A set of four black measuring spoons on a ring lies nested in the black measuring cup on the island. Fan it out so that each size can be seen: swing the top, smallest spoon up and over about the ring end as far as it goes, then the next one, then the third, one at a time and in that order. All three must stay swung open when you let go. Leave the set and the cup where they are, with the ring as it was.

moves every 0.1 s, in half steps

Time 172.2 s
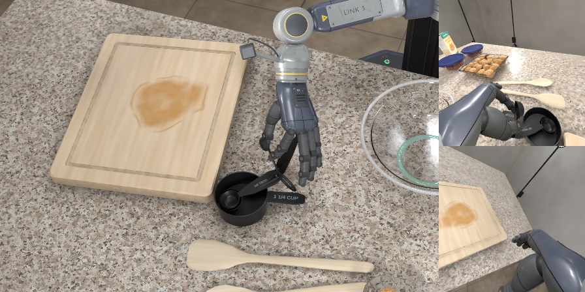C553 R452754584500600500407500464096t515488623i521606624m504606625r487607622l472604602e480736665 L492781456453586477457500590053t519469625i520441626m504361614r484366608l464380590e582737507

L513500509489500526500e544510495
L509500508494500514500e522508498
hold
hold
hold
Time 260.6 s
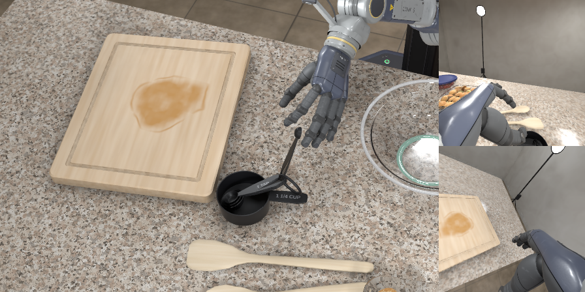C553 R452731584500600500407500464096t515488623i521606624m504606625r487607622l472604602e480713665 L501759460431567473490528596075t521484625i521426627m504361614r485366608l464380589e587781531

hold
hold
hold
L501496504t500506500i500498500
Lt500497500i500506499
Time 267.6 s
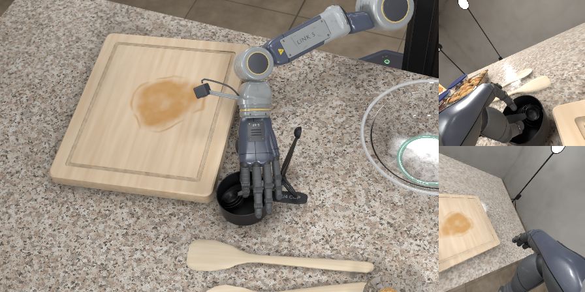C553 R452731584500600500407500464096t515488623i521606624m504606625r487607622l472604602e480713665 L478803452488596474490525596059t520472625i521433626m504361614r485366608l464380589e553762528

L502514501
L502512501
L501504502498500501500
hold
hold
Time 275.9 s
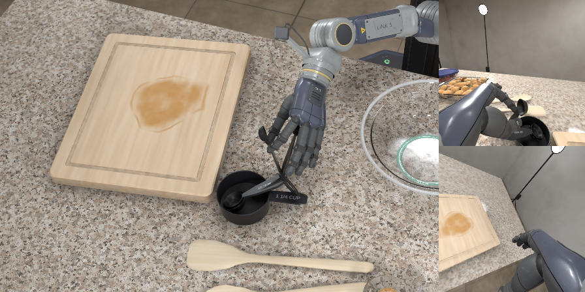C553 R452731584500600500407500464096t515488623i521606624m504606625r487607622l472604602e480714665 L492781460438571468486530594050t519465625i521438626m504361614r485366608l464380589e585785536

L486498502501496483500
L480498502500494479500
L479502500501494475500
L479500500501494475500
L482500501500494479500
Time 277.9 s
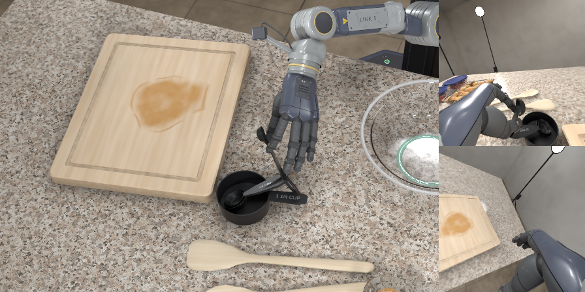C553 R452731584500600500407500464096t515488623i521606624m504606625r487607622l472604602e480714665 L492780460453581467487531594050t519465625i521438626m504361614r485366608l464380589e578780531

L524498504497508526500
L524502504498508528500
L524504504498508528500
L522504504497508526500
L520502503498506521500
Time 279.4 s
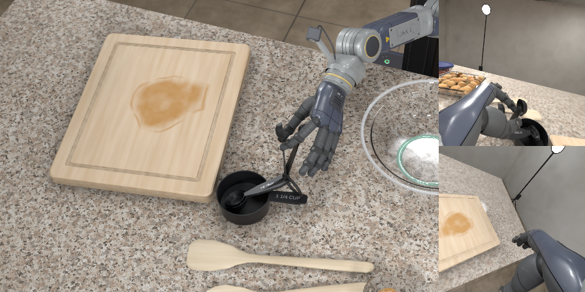C553 R452731584500600500407500464096t515488623i521606624m504606625r487607622l472604602e480714665 L498781461423557471486529595050t519465625i521438626m504361614r485366608l464380589e591791545

L499498502498502509500
L502502501498502509500
L503502503499502511500
L505502503499502511500
L507502502499502511500
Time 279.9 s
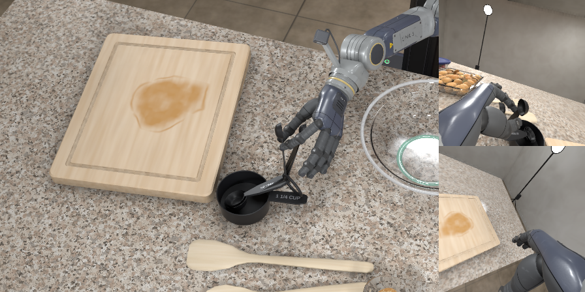C553 R452731584500600500407500464096t515488623i521606624m504606625r487607622l472604602e480714665 L499781460418549472485529595050t519465625i521438626m504361614r485366608l464380589e592792548

L505502503
hold
hold
L494494502502498491500
L488490501503496482500e490482465
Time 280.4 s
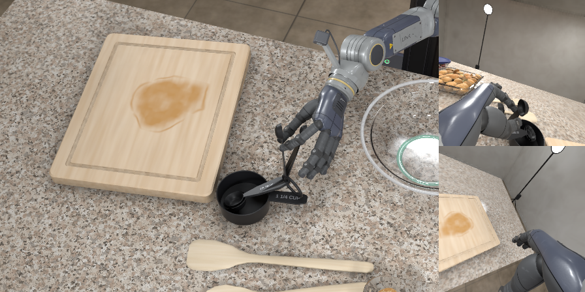C553 R452731584500600500407500464096t515488623i521606624m504606625r487607622l472604602e480714665 L498781460419552472485528595050t519465625i521438626m504361614r485366608l464380589e592792548

L484486503504496476500
L484488503504494472500
L480490502504492470500
L480494502502492470500
L480496502502492470500
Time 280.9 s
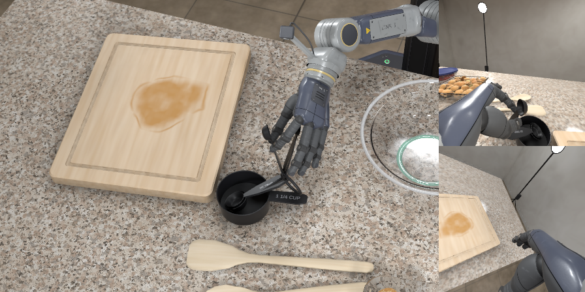C553 R452731584500600500407500464096t515488623i521606624m504606625r487607622l472604602e480714665 L493781460438572470487529595050t519465625i521438626m504361614r485366608l464380589e586785537

L480498502502492470500
L482496501502490470500
L482498503500490473500
L484500503500492477500
L488500501501494481500
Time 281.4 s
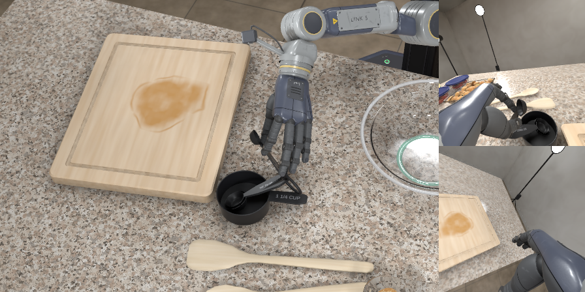C553 R452731584500600500407500464096t515488623i521606624m504606625r487607622l472604602e480714665 L489781459460585466486531594050t519465625i521438626m504361614r485366608l464380589e575777529

hold
hold
hold
hold
L497498503499502498500
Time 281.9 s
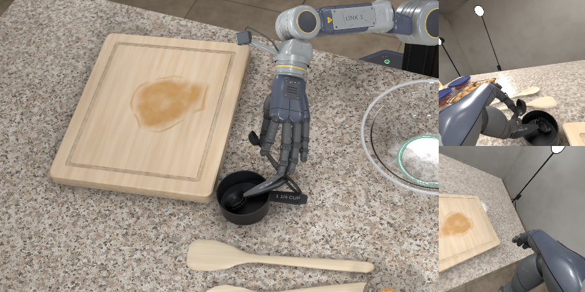C553 R452731584500600500407500464096t515488623i521606624m504606625r487607622l472604602e480713665 L489781459463587466486531594050t519465625i521438626m504361614r485366608l464380589e573775528

L493500504499502496500
L490500503498500494500
L492498502
L494498502499500496500
L496500501
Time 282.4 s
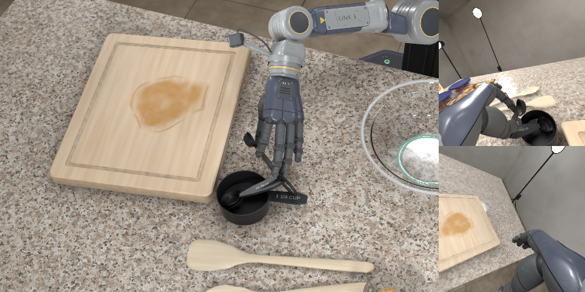C553 R452731584500600500407500464096t515488623i521606624m504606625r487607622l472604602e480713665 L486782459467588466488532594050t519465625i521438626m504361614r485366608l464380589e571774528

L497500503
L499500504500498500500
L501498504
hold
L502496501499500502500
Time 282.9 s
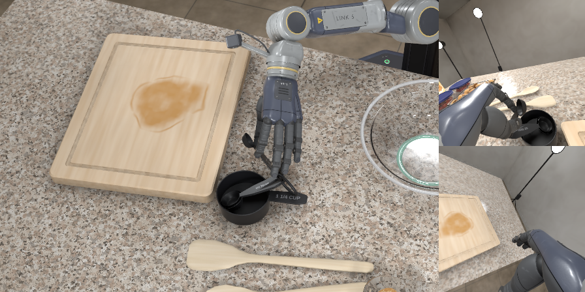C553 R452731584500600500407500464096t515488623i521606624m504606625r487607622l472604602e480713665 L486782459467588465487532594050t519465625i521438626m504361614r485366608l464380589e570774528

L509496504498502509500e516506499
L516496504499504517500
L521494502498506523500
L522494504498508528500
L524496505498508530500
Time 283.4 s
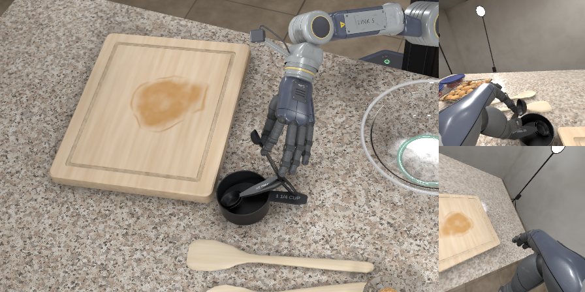C553 R452731584500600500407500464096t515488623i521606624m504606625r487607622l472604602e480713665 L490781460449579466486531594050t519465625i521438626m504361614r485366608l464380589e578779531

L524498505498508528500
L522498504497508526500
L518498505496506524500
L516500504497504520500
L513500502498504515500
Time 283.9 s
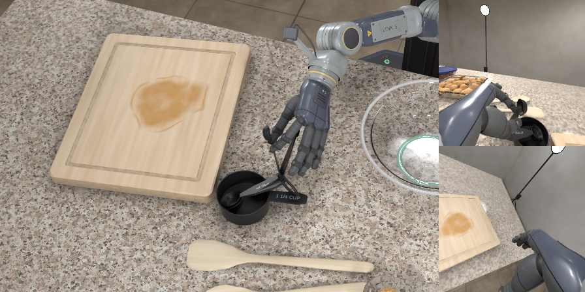C553 R452731584500600500407500464096t515488623i521606624m504606625r487607622l472604602e480714665 L494781460431565468485530594050t519465625i521438626m504361614r485366608l464380589e587787539

hold
hold
hold
L509500504498502509500
L516500504499504517500
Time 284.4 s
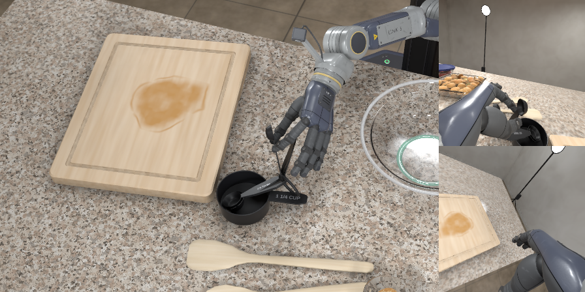C553 R452731584500600500407500464096t515488623i521606624m504606625r487607622l472604602e480714665 L495781460428562469485530594050t519465625i521438626m504361614r485366608l464380589e589789542

L520502505498506523500
L520502503497508526500
L520504503498508523500e523510522
L518504503497506520500e519506515
L513502502498504515500
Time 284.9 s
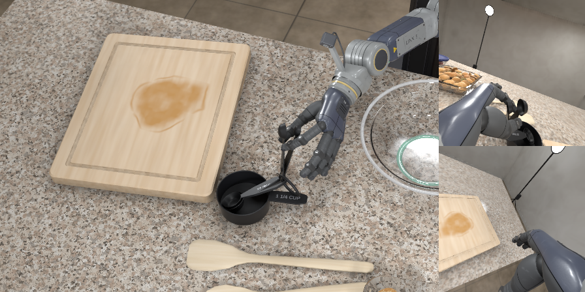C553 R452731584500600500407500464096t515488623i521606624m504606625r487607622l472604602e480713665 L499782460414543473485528595050t519465625i521438626m504361614r485366608l464380589e594793549

L509502502499504513500
L505500503
hold
hold
hold
Lt503507500i500496500
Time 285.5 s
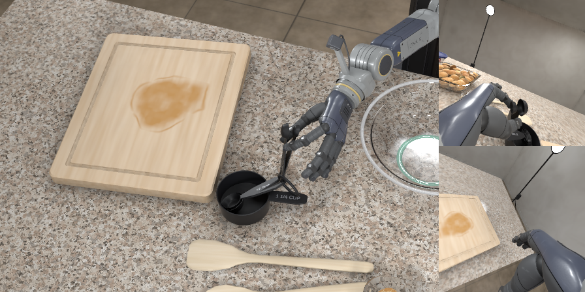C553 R452731584500600500407500464096t515488623i521606624m504606625r487607622l472604602e480714665 L500782460412540474485528595050t519465625i521438626m504361614r485366608l464380589e596793550

Lt505506499i499496500
Lt506505499
Lt500506500i500496500
Lt497503501
Lt497501501
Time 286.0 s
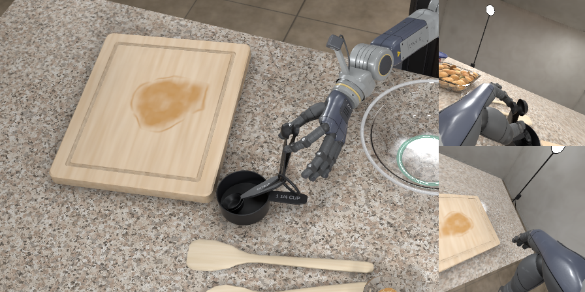C553 R452731584500600500407500464096t515488623i521606624m504606625r487607622l472604602e480713665 L500782460412540474485528595060t523472624i520433626m504361614r485366608l464380589e596793550

Lt498499500i501499499
hold
hold
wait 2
L492494502502496487500l501501501
L484490503504490472500
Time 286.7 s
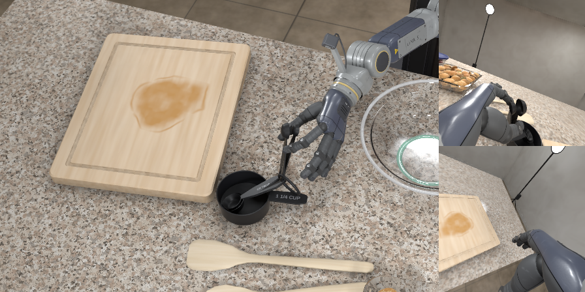C553 R452731584500600500407500464096t515488623i521606624m504606625r487607622l472604602e480713665 L499782460415546473485527595061t520472624i521431625m504361614r485366608l465381590e595793549

L480488504503488466500
L482490503503488466500l500501501
L484490501505488465500
L484490501506488465500
L484492503505490465500e464460448
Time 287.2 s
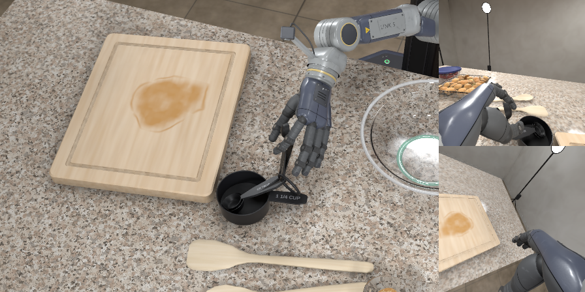C553 R452731584500600500407500464096t515488623i521606624m504606625r487607622l472604602e480713665 L495781460436569468483528594061t520472625i521431625m504361614r485366608l465382591e586786538

L484494503505490465500
L484494501506488465500
L480496502506488465500
L479496500505490465500
L479498500505490465500
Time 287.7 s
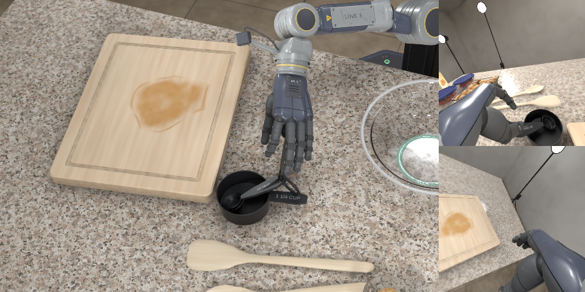C553 R452731584500600500407500464096t515488623i521606624m504606625r487607622l472604602e480713665 L491781459466588467483529594061t520472625i521431625m504361614r485366608l465382591e573774528

L475502499506488465500
L470506496506488465500
L464514492504492472500
L462524490504494478500
L465536487502496487500
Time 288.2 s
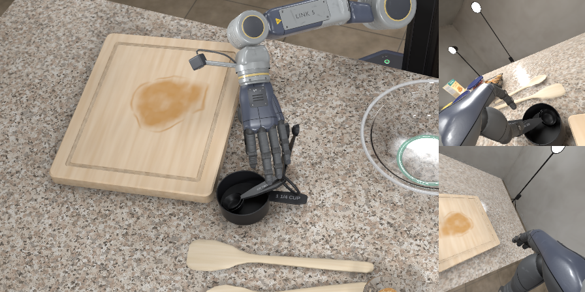C553 R452731584500600500407500464096t515488623i521606624m504606625r487607622l472604602e480713665 L481786457497595470483529594061t520472625i521431625m504361614r485366608l465382591e554760526

L471546486
L483552484499500504500
L492550486498502507500
L499544490498502509500
L504538493498502509500
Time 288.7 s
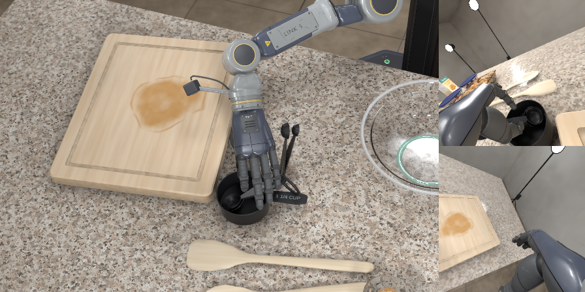C553 R452731584500600500407500464096t515488623i521606624m504606625r487607622l472604602e480713665 L477800452493595470482529594061t520472625i521431625m504361614r485366608l465382591e548758529

L507530494498502507500
L506520498
L504508501
hold
hold
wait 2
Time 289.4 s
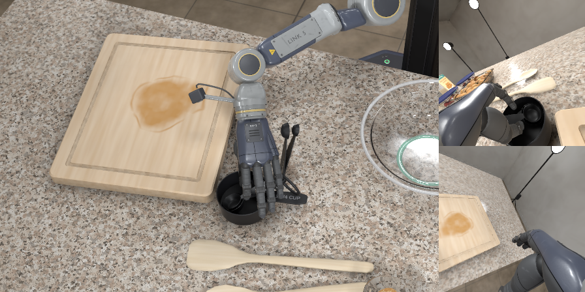C553 R452731584500600500407500464096t515488623i521606624m504606625r487607622l472604602e480713665 L478804451491595469482529594061t520472625i521431625m504361614r485366608l465382591e549760529

L502504501
L504510499
L506514498
L504512501500502500500
L503506503
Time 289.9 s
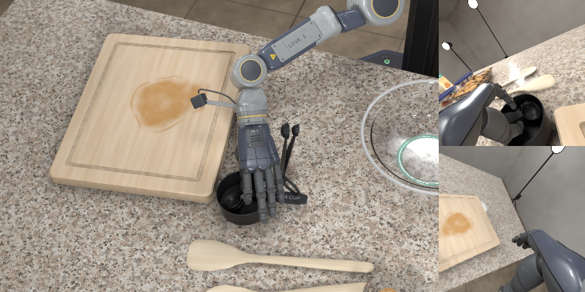C553 R452731584500600500407500464096t515488623i521606624m504606625r487607622l472604602e480713665 L478807450490595469483529594061t520472625i521431625m504361614r485366608l465382591e549761530

hold
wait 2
Lt500494500i500504500
Lt500492501
Lt500492500i500504500
Li500504500
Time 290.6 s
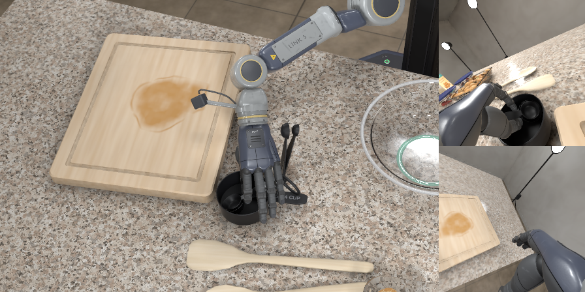C553 R452731584500600500407500464096t515488623i521606624m504606625r487607622l472604602e480713665 L478807450490595469483529594051t520465625i521435625m504361614r485366608l465382591e549761530

Li500504500
Lt500496499i500504500
Lt499493498i500504500
Lt499491498i500504500
Lt499491497
Lt500491497i500506499
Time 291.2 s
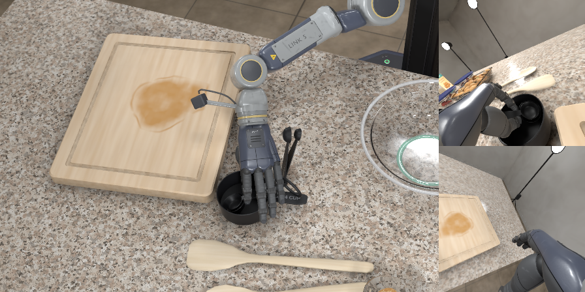C553 R452731584500600500407500464096t515488623i521606624m504606625r487607622l472604602e480713665 L478807450490595469483529594048t519462624i522435627m504361614r485366608l465382591e549761530

Lt501493498
hold
hold
L501496504499496498500
L500496506499492496500
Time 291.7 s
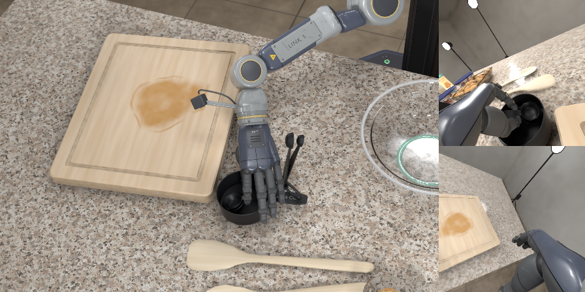C553 R452731584500600500407500464096t515488623i521606624m504606625r487607622l472604602e480713665 L478807450491595469482529594048t519461624i522435627m504361614r485366608l465382591e548760530

L498494509499494496500
L498492509499496496500
L500490508
L500492508
L500492508494502500500
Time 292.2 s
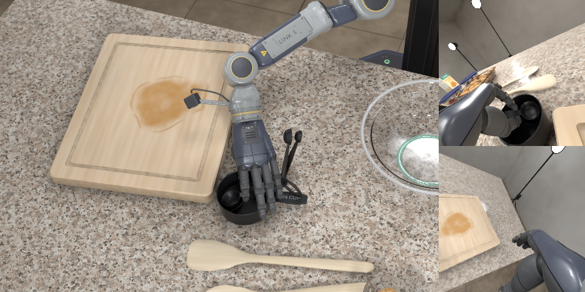C553 R452731584500600500407500464096t515488623i521606624m504606625r487607622l472604602e480713665 L478806451495595468479530593048t519461624i522435627m504361614r485366608l465382591e544757531

L499492511488504501500
L501492512482506503500
L501490510481508506500e529524494
L502494508487506504500
hold
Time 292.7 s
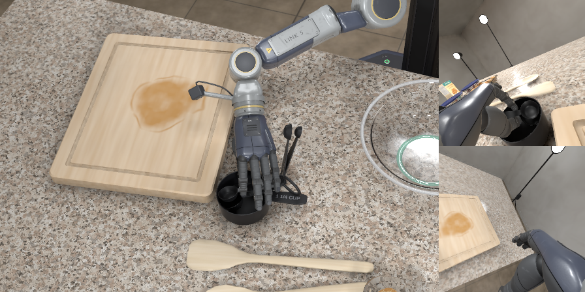C553 R452731584500600500407500464096t515488623i521606624m504606625r487607622l472604602e480713665 L477804453491589456483542589048t519461624i522435627m504361614r485366608l465382591e551763530

L501498504
hold
hold
L502502501501500498500
L502506499504500493500
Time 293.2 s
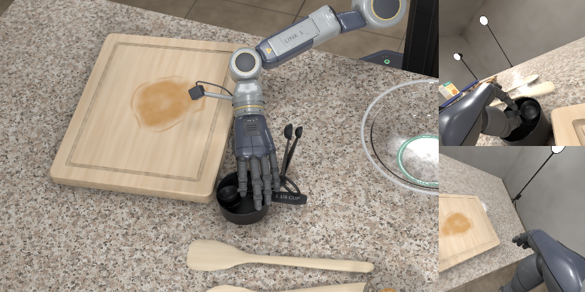C553 R452731584500600500407500464096t515488623i521606624m504606625r487607622l472604602e480713665 L477805453491589456484542589048t519461624i522435627m504361614r485366608l465382591e550763530

L502506499504500493500
L502504501502502493500
L504506501502502493500
L502504501503500495500
hold
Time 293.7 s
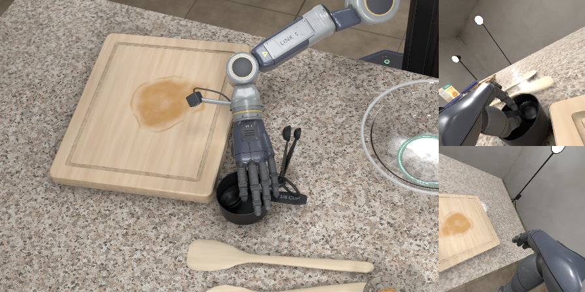C553 R452731584500600500407500464096t515488623i521606624m504606625r487607622l472604602e480713665 L477807452497591459487540591048t519461624i522435627m504361614r485366608l465382591e547761531

L503496503499500498500
hold
hold
hold
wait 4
Lt502507500i500495500
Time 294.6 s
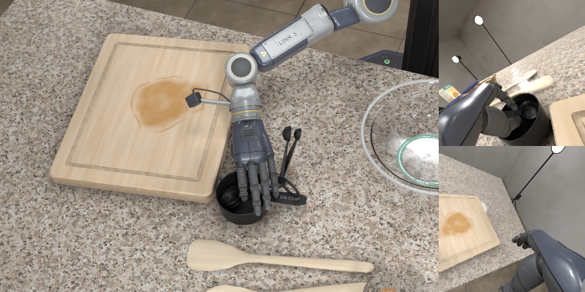C553 R452731584500600500407500464096t515488623i521606624m504606625r487607622l472604602e480713665 L477807452498591459487540591048t519461624i522435627m504361614r485366608l465382591e547760531

Li500496500
Lt503507499i500496500
Lt500503500i500497500
Lt499500501i499497500
Lt498498501
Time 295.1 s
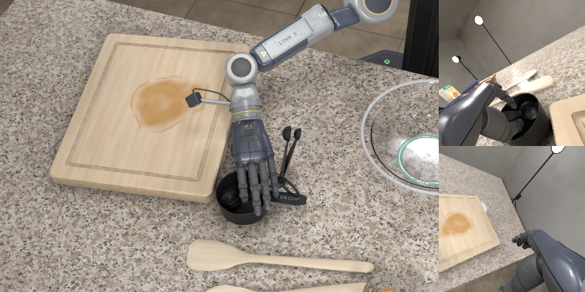C553 R452731584500600500407500464096t515488623i521606624m504606625r487607622l472604602e480713665 L477807452498591459487540591058t521468624i522429627m504361614r485366608l465382591e547760531

Li499498499
hold
hold
Li500501499
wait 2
L501484504
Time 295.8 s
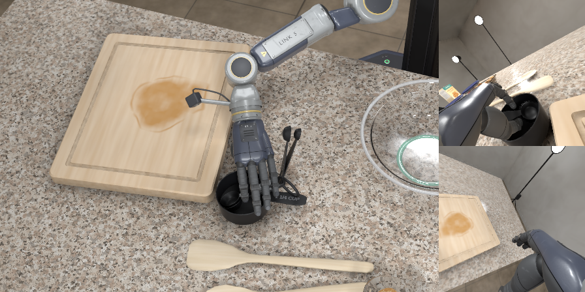C553 R452731584500600500407500464096t515488623i521606624m504606625r487607622l472604602e480713665 L477807452498591459487540591056t520466625i521429625m504361614r485366608l465382591e547760531

L500470506
L502458506
L505452503
L511442495
L519434488
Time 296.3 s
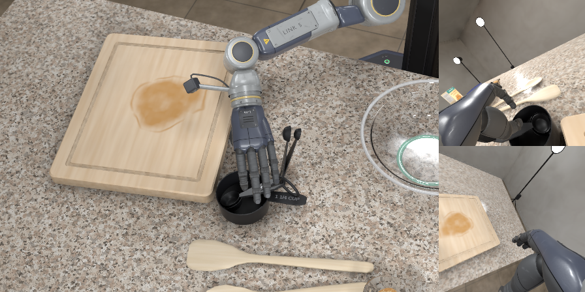C553 R452731584500600500407500464096t515488623i521606624m504606625r487607622l472604602e480713665 L478794451498591459487541591056t520466625i521429625m504361614r485366608l465382591e549759529

L530430481501502504500
L541430476502504508500
L552434472504506513500e555502467
L560440470508508521500
L564454469509510524500
